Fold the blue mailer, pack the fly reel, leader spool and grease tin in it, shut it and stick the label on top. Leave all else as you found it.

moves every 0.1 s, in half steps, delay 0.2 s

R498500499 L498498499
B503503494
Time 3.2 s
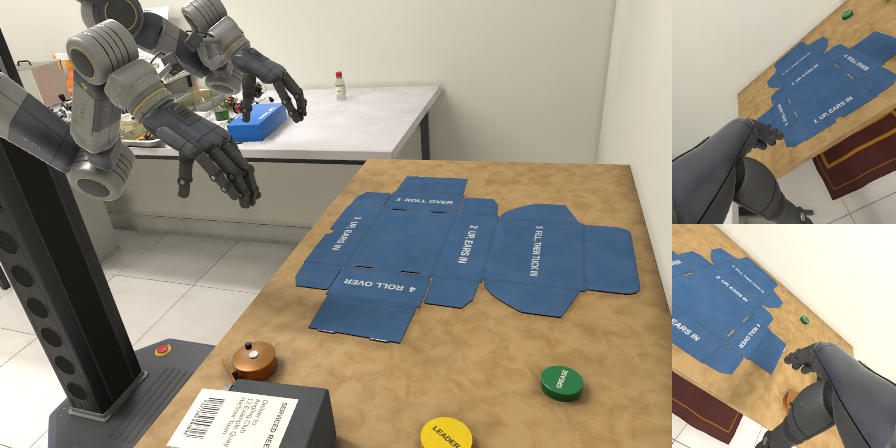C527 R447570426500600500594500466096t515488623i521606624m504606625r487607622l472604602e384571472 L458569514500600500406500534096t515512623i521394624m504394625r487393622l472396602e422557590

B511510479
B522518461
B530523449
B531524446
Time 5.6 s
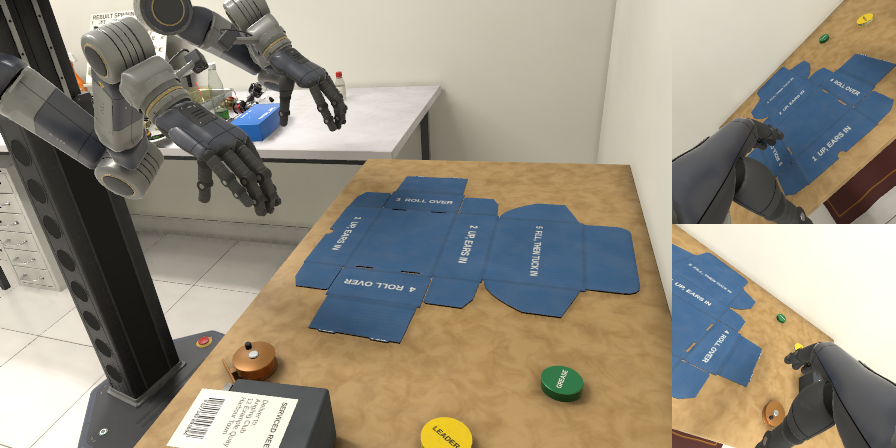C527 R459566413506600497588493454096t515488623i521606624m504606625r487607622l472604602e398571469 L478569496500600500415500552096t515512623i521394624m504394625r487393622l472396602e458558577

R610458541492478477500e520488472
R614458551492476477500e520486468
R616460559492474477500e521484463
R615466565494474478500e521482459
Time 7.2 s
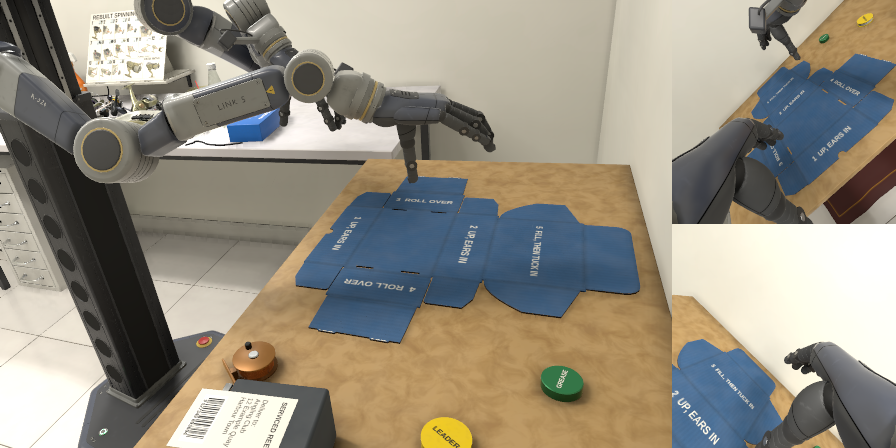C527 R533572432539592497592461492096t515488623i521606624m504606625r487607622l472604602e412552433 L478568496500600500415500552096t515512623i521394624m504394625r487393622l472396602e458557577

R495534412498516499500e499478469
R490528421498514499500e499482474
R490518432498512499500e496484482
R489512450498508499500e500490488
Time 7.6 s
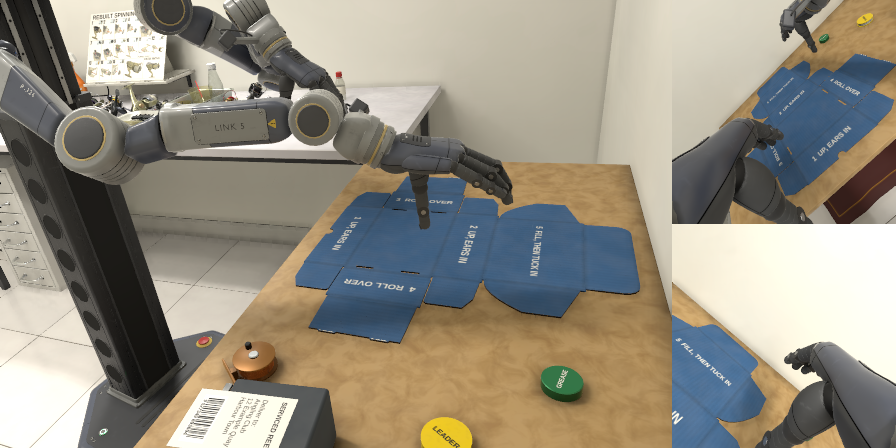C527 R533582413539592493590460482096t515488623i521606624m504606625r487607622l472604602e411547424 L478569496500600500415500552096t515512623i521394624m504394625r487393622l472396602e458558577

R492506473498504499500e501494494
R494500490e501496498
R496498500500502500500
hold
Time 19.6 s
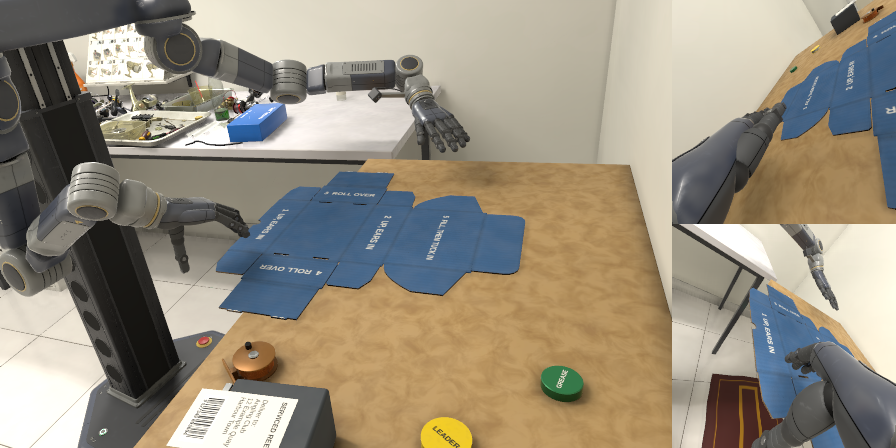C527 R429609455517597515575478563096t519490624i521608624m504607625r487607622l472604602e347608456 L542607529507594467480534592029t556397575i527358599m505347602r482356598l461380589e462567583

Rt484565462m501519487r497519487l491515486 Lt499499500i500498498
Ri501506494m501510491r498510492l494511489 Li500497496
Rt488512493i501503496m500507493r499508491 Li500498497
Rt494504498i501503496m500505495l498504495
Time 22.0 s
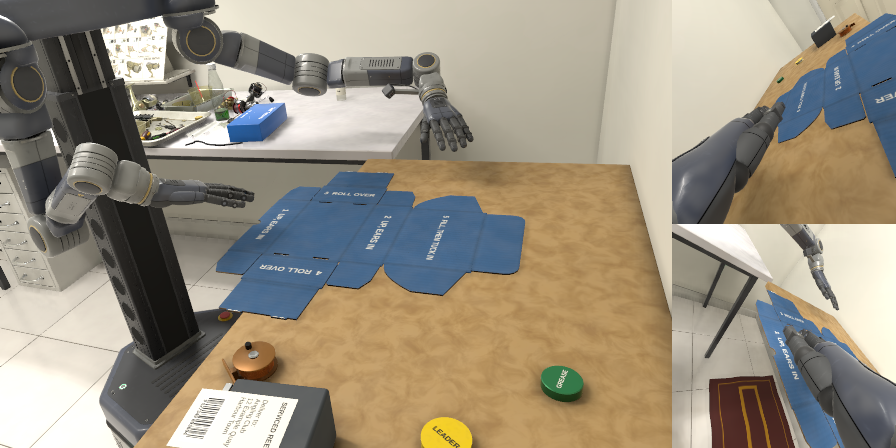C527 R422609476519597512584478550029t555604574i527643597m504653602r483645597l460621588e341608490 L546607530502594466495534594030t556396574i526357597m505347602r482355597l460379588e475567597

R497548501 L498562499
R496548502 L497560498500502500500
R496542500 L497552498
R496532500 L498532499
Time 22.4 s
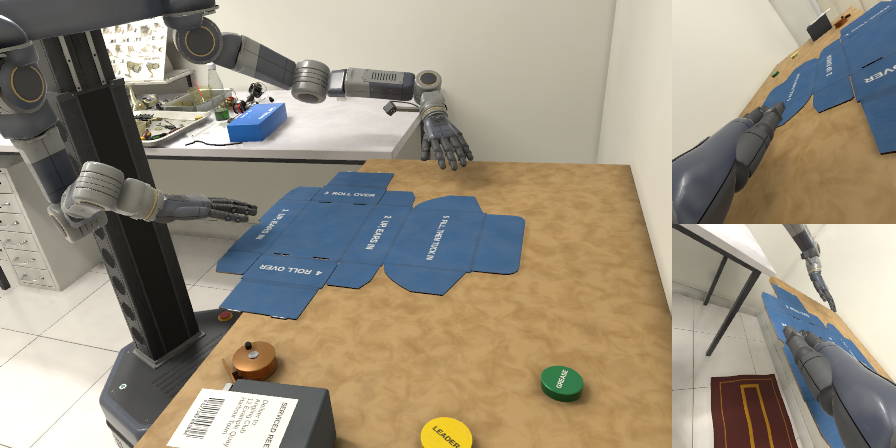C527 R422618476519597512584478549029t555604574i527643597m504653602r483645597l460621588e347606505 L546620530502594466496534594030t556396574i526357597m505347602r482355597l460379588e475571593

R497526501
R497526501e509494521
R497530501
R498530499
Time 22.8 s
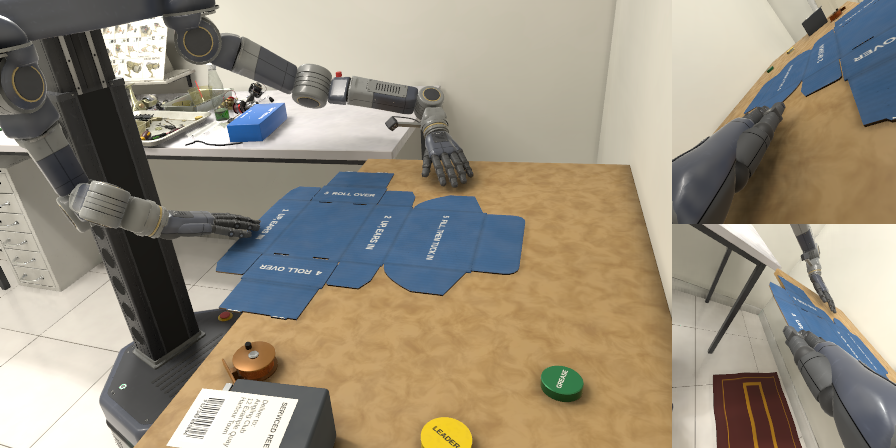C527 R422626476519597512584478549029t555604574i527643597m504653602r483645597l460621588e348605512 L546628529501594466496534594030t556396574i526357597m505347602r482355597l460379588e476572589

R498530499
R498526499
R497522501
R497514501
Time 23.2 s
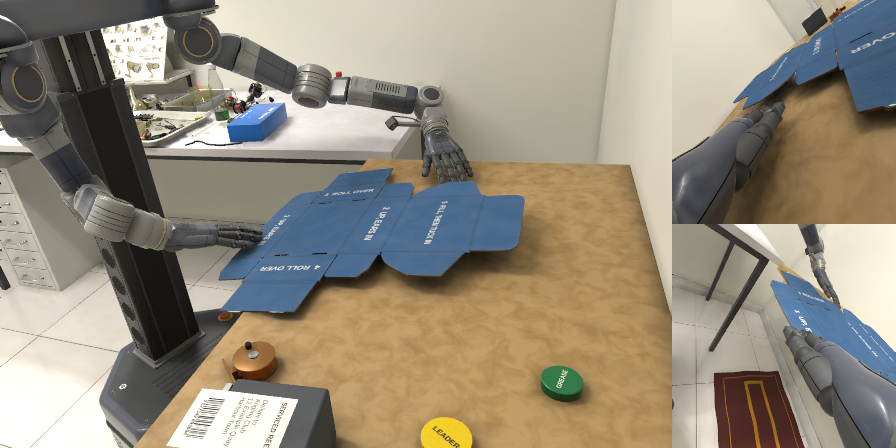C527 R422631476519597512584477549029t555604574i527643597m504654601r483645597l460621588e350603515 L546627530501594466496534594030t556396574i526357597m505347602r482355597l460379588e476572589

hold
hold
Rr500499501
hold
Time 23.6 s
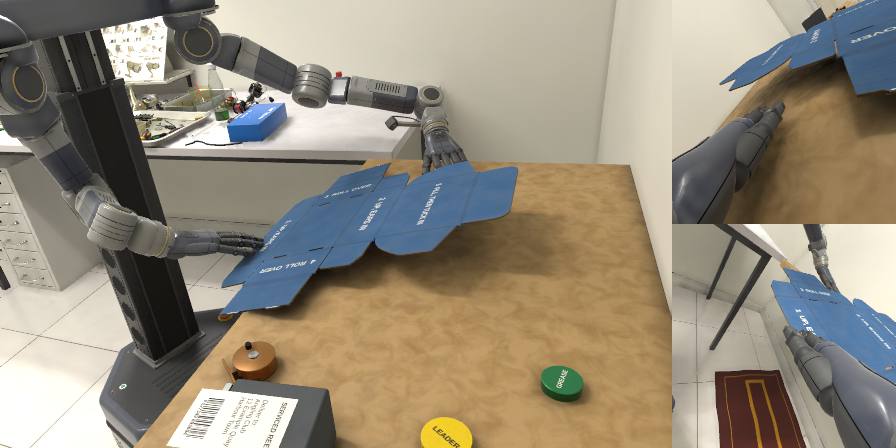C527 R422636476519597512584477549029t555604574i527643597m504653602r482646597l460621588e350603516 L546627530501594466496534594030t556396574i526357597m505347602r482355597l460379588e476572589

hold
Rr500498501
R498498499r500498502 L496496500
hold
Rr499499501
Rr499498502 L498498499
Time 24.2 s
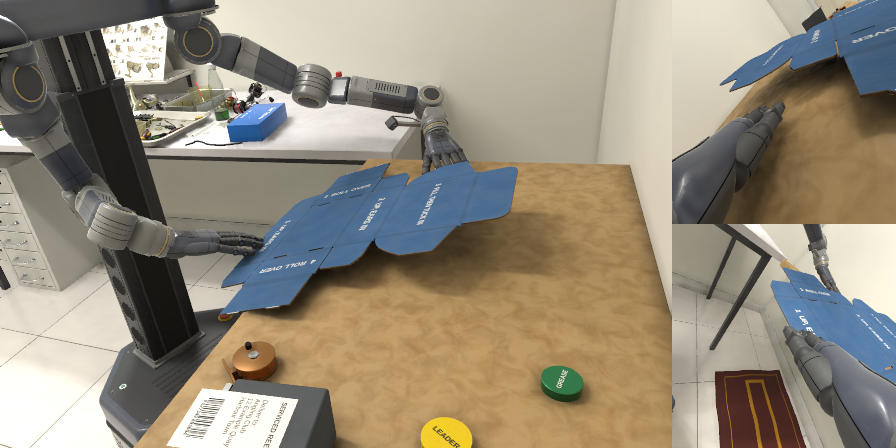C527 R422635476519597512584478550029t555604574i527643597m505653602r483645597l460621588e350603516 L546627529501594466496534594030t556396574i526357597m505347602r482355597l460379588e475572589

hold
Rr500498503 L496496486
Rr500498503 L490498465e500502496
Rr500499502 L485500445e500504491
Rr499500500 L483500437
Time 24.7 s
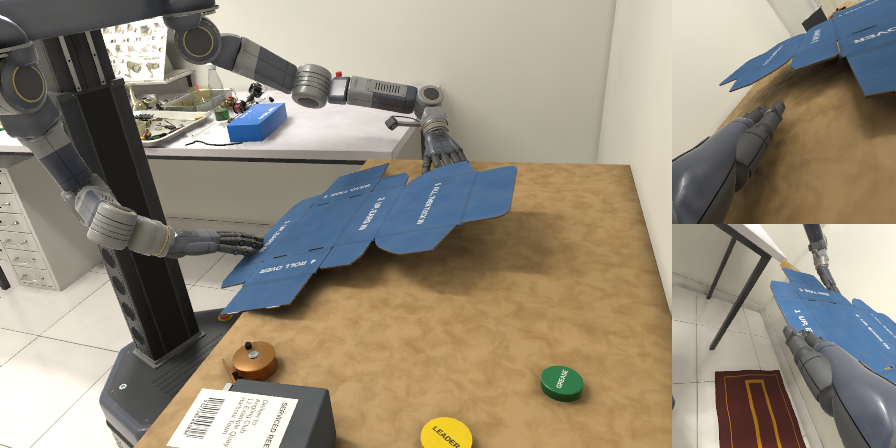C527 R422635476519597512584478550029t555604574i527643597m505653602r482644598l460621588e350603515 L546627529501594466496534594030t556396574i526357597m505347602r482355597l460379588e475573589

L483500433
L485500434
L485498437
L485498441
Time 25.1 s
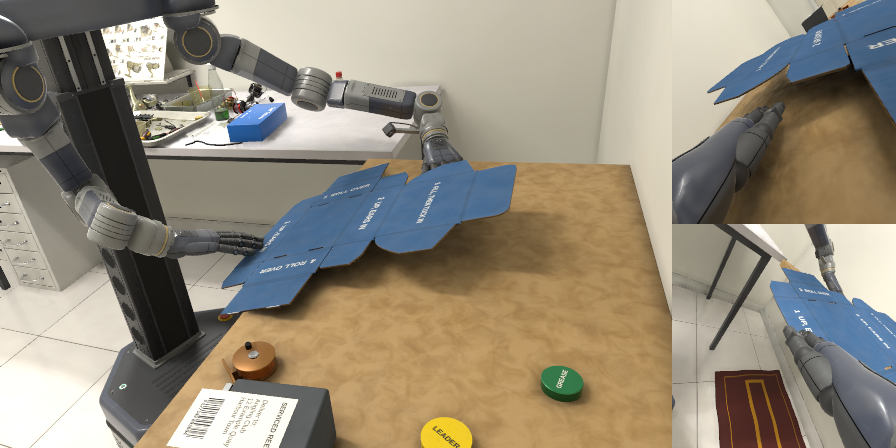C527 R422635476519597512584478550029t555604574i527643597m505653602r482644598l460621588e350603515 L543628515501594466496534594030t556396574i526357597m505347602r482355597l460379588e475574586

R498486499l501500500 L488500456
R498462499l501500500 L493498480
R497448501 L496498495
R497446501r501501499l499500500e497506480
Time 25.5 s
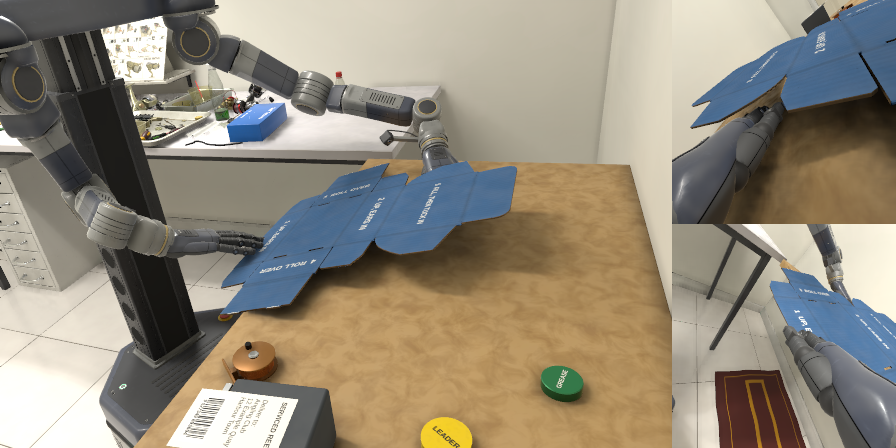C527 R422634476519597512584478550029t555604574i527643597m505653602r482644598l461621588e349603515 L540628503501594466496534594030t556396574i526357597m505347602r482355597l460379588e476575581

R512452500501504498500l499503496
R537460500503512495500
R557468500502516492500
R566476501503518490500
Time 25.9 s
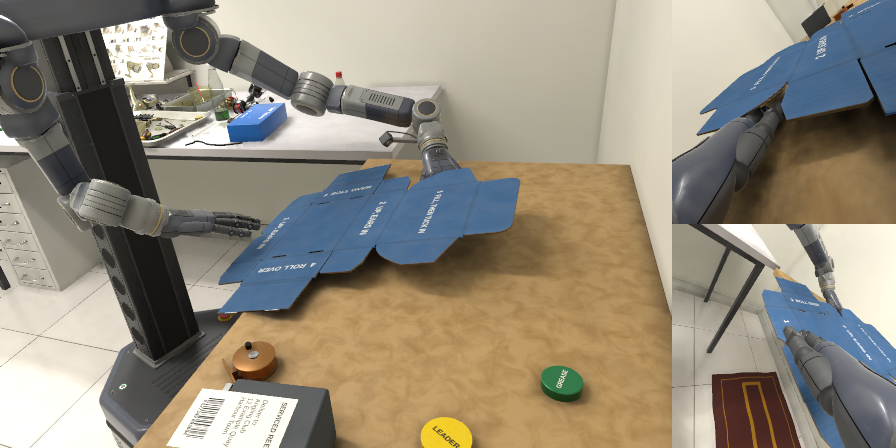C527 R423623476520597511585477548029t555604574i527643597m505653602r482645598l461620589e349605510 L540628503501594466496534594030t556396574i526357597m505347602r482355597l460379588e476575581

R571488501504520489500 Li501500500
R571502501504520489500e457508393
R568514502503520490500
R565524502504518489500
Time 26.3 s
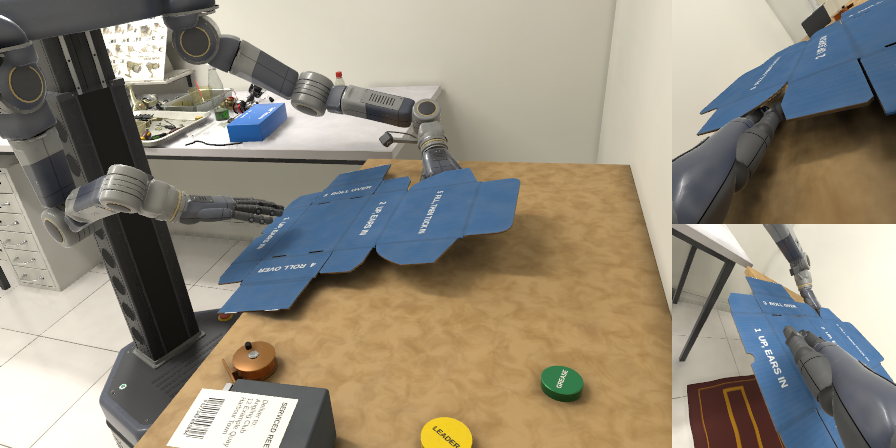C527 R438618476526596511589471536029t555604574i527643597m505653602r483645597l461621588e344607497 L540628503501594466496534594030t556396574i527357597m505347602r482355597l460379588e476575581

R550532501503514490500
R523538499
R504540500
R498538499 Li499500500
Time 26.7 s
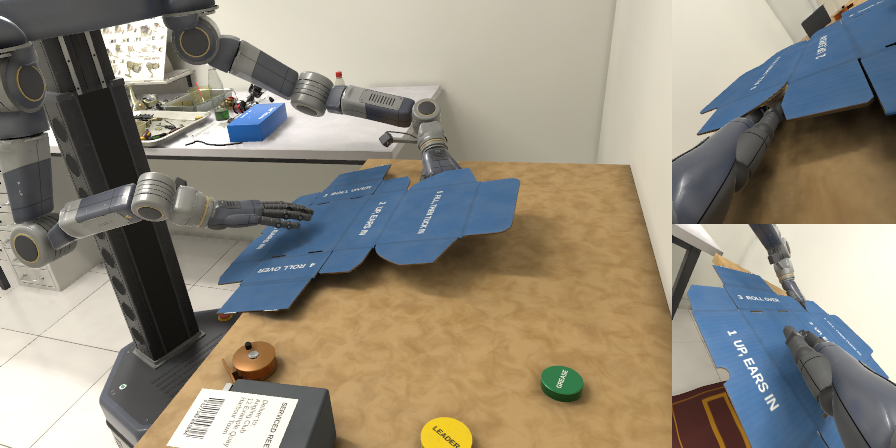C527 R450622477533594510591466525029t555604574i527643597m505653602r483645597l461620588e339607480 L540628502501594466496534594030t556396574i527357597m505347602r482355597l460379588e476576581

R498536499
R498536499
R496534500l499502497
R493528501m499497504r499497503
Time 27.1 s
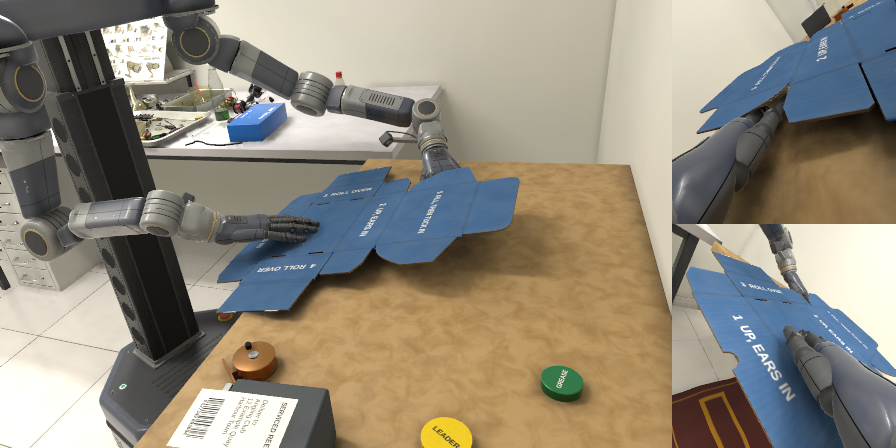C527 R452631476535593509590464524030t555604574i527643597m505655599r483647595l461621588e341608488 L540628503501594466496534594030t556396574i527357597m505347602r482355597l460379588e476575581

Rl498500499
Rm498496506r498495505l498500499
R489520503i499497503m498495507r498496505 L500498500
R486504504m498493508l497499499 Li501500499
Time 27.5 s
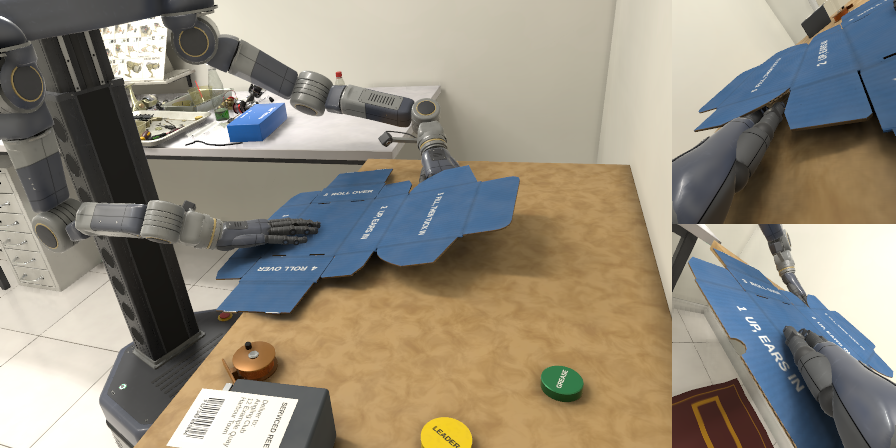C527 R453632476539591509588460523032t555604574i527645595m505657597r483648593l461623585e342608495 L540628503501594466496534594030t556396574i526357597m505347602r482355597l460379588e476575580

R485478503502502513500i499497504r498496505l497499499
R490462497500502512500i499497503m498493507r498495506l498500498e480498406
R502458492499500511500i500500501r500497504l500500499
R514470492i500501499m500501499r501500500l501500500 Li500499499
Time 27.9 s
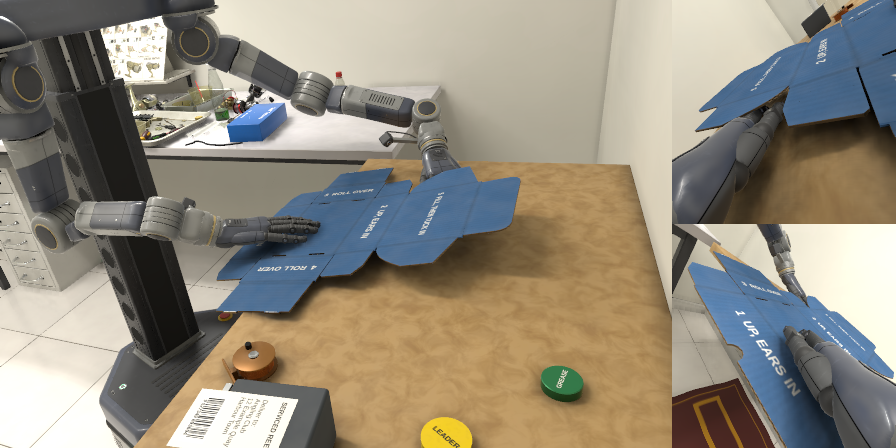C527 R453630476538592509589461523029t555604574i526643597m504654602r482646596l459622587e342608494 L540628503501594466496534594029t556396574i527357597m505347602r482355597l460379588e476575580

R517494494501500503500m501503497r501502498l501500500
R514518496i501502498m501503497r501502498l501500500
R505534498i501502497m501502498l500503496
R498540499
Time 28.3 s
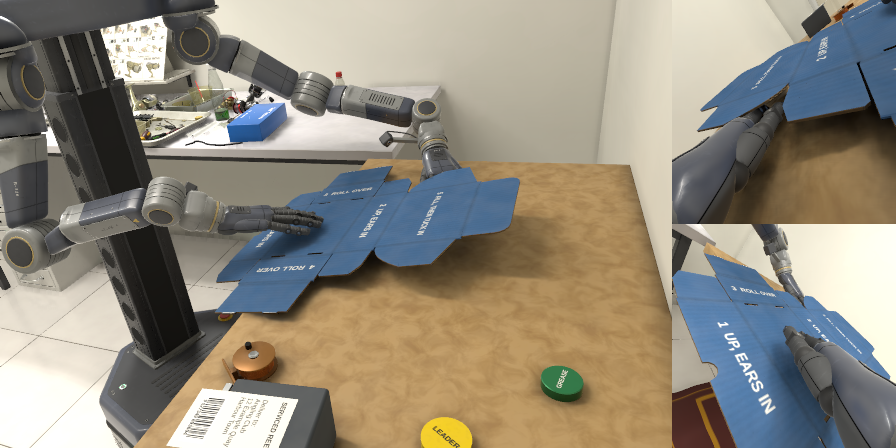C527 R455625474533594508591466523027t555604574i526642600m503651604r482644599l460619589e341606471 L540628502501594466496534594030t556396574i527356595m505347602r482355597l460379588e476575581

R496540500r500501499 Li499500501
R496538500l499502496
Ri500500499m501497504r500499501l499502497 Li499501502
Rm501496505r500498502 Li500501501
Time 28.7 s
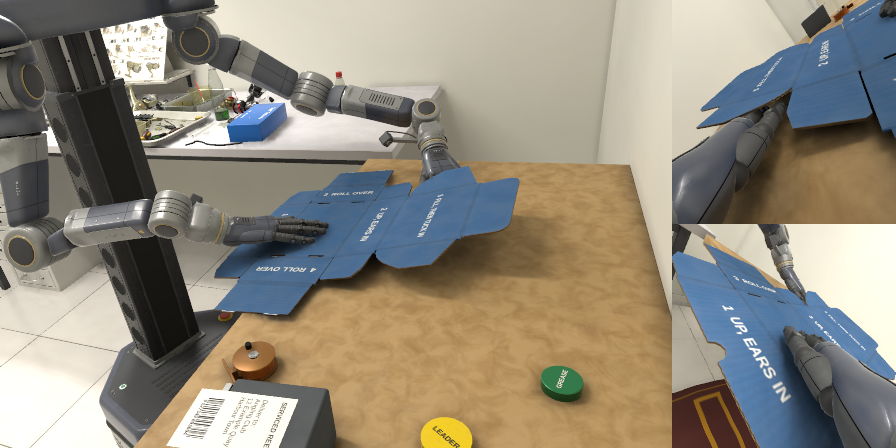C527 R457631474536593508590463523031t555604574i527644596m504656599r482647595l461622587e340606474 L540628503501594466496534594030t556396574i527356596m505347602r482355597l460379588e476575581

Rm501495506
Rm500494507r500496504l499500498 Ll501500500
R492522502499500513500i500498501r500495505l499500498 L500490496l501500500
R491526504498502515500i500498501m500493508l499500498 L500480488500504500500
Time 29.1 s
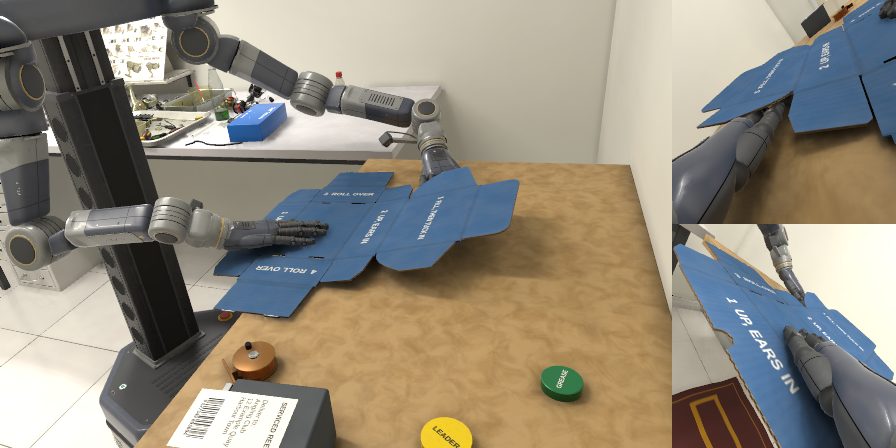C527 R457632474538592508589461523032t555604574i527646594m504657598r482648593l461623585e340607475 L540628503501594466496534594029t556396574i526357598m505347602r482355597l460379587e476575580

R491526504499502518500i500498501m501492509r500494507l499500498 L496468486496506502500l499500500
R490526501i500498501r500493508l499500497 L489458491492506507500i500499499l499497496e509486505
Ri500498500r500492509l499501496 L479450497489506515500
Ri500499500l499500497 L469442501490506522500
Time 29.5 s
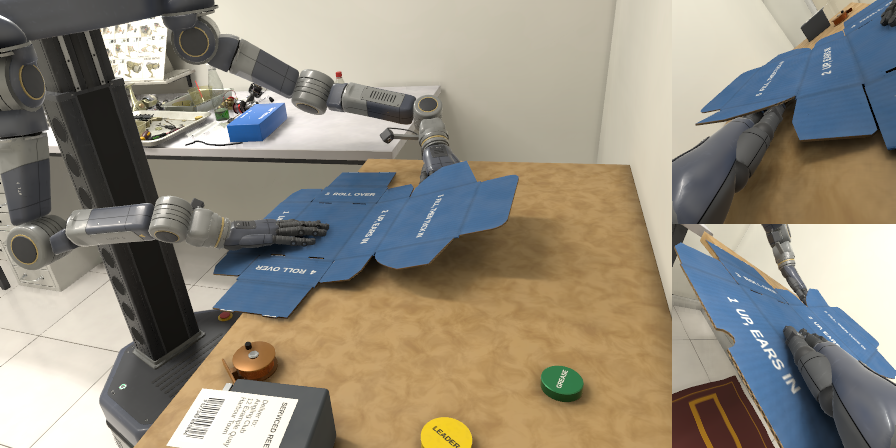C527 R457632474537592507590462521032t555604574i527646594m504657597r482648593l460624585e340607476 L540625501500594465498535594030t555396575i526357597m505347602r482355597l461380589e477574580

Ri500498500m501488514r500491511 L459436504492504530500t501499497
Ri500497502m501486515r500490512l500499502 L445430508496502539500
Ri500496503m501486516r500490512l501499504 L427424516502502545500e492492543
R489524503i500496505m501488514r500491510 L410422525508502546500t502499498e486492557
